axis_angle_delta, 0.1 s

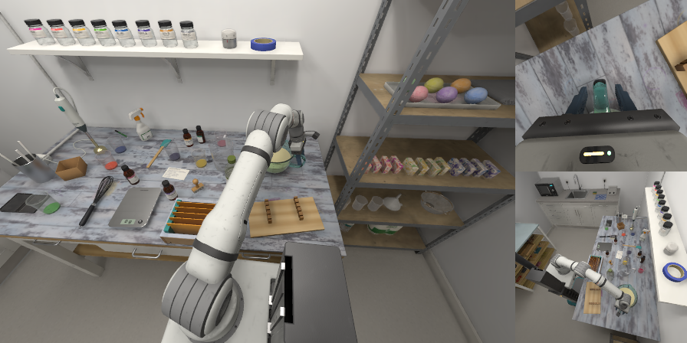R -213 -654 94, -28 8 -96, 28 96 0, 52. Base. Head -84 47. Camera -68 71 757, 7 -68 -73, -99 -11 0

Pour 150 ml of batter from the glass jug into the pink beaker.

position: 0.2 -0.1 0.0; rotation: -0.29 -0.96 0.05 10.3
